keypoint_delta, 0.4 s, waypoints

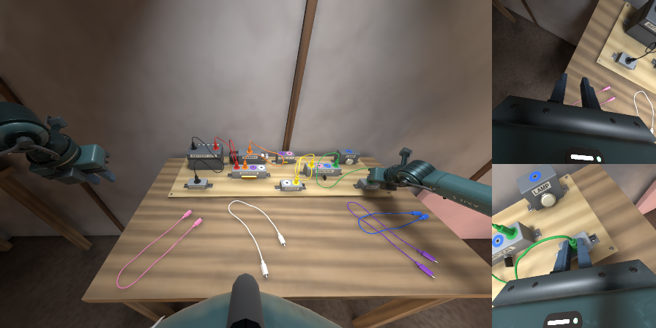R 508 447 480, 19 71 67, 96 0 -27, 13. L -382 301 322, -10 90 42, 97 -1 26, 26. Base. Head 0 38. Camera 511, 0 61 79, 100 0 0

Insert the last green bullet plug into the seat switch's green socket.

R500525501511506489486506497 L502500502499501500499500500 B500500500
